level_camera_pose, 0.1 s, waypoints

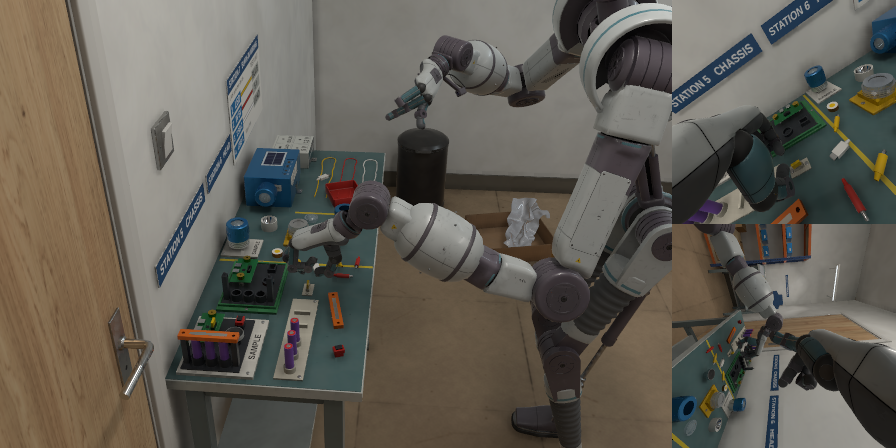R 136 704 1683, -82 55 -17, 0 -29 -96, 0, tips 81 107 104, 24 71 156, 8 55 93. L -69 954 1327, -9 100 3, 99 10 -10, 7, tips 24 -39 133, 26 -78 135, 9 -54 93. Base. Camera 1807, 0 52 85, 100 1 0
R534676671418555483500471404000t500500500i500500500m500500500 L483738582491600503599510490007t500500500i500500500m500500500 B500500500

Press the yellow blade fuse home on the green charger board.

Rt453445493i499500500 L483739582489599501599511502007
